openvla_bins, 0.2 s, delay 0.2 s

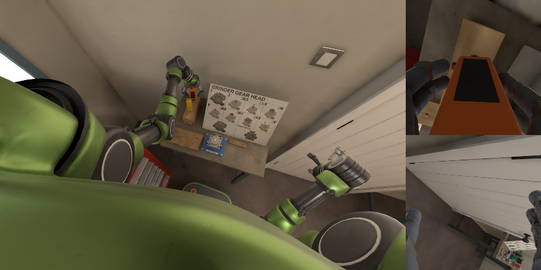R 544 119 686, 60 -18 78, 50 -68 -53, 126, tips 0 -75 146, 12 74 147, -12 74 147. L -62 -251 964, 0 41 91, 100 0 1, 57, tips 0 38 145, 12 -37 146, -12 -36 146. Base. Head 20 66. Camera 918, 0 -41 -91

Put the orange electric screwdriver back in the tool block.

128 128 128 128 128 128 255 128 128 128 128 128 128 128 128 128 128 120 110 128 128 128 117 128 128 128 128 128 128 128 128 128 128 128 128 128 128
